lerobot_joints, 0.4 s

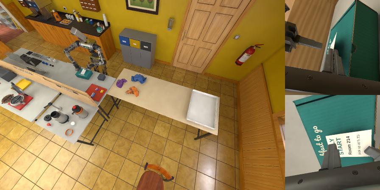R joints 96 10 -116 74 -77 68 -31, 496 -34 135, 0 0 -100, -100 -2 0, 0. L joints 51 39 -109 114 128 50 -152, 403 1 112, 76 -63 -19, -25 -1 -97, 0. Torso joints 475. Base. Camera 1524 1634 1733, -48 -17 -86, -31 95 -1
{"right_j1.pos": 95.6, "right_j2.pos": 10.2, "right_j3.pos": -116.1, "right_j4.pos": 74.1, "right_j5.pos": -76.9, "right_j6.pos": 67.6, "right_j7.pos": -31.1, "right_grip.pos": 0, "left_j1.pos": 51.5, "left_j2.pos": 38.7, "left_j3.pos": -108.9, "left_j4.pos": 114.4, "left_j5.pos": 127.6, "left_j6.pos": 50.1, "left_j7.pos": -151.8, "left_grip.pos": 0, "t1.pos": 474.9, "forward.pos": 0.0, "left.pos": 0.0, "turn_left.pos": 0.0}

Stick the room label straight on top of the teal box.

{"right_j1.pos": 91.1, "right_j2.pos": 6.2, "right_j3.pos": -117.0, "right_j4.pos": 69.3, "right_j5.pos": -78.7, "right_j6.pos": 65.1, "right_j7.pos": -30.7, "right_grip.pos": 0, "left_j1.pos": 50.5, "left_j2.pos": 38.4, "left_j3.pos": -109.1, "left_j4.pos": 113.1, "left_j5.pos": 126.1, "left_j6.pos": 50.1, "left_j7.pos": -150.7, "left_grip.pos": 0, "t1.pos": 474.9, "forward.pos": -0.2, "left.pos": 0.0, "turn_left.pos": 0.0}
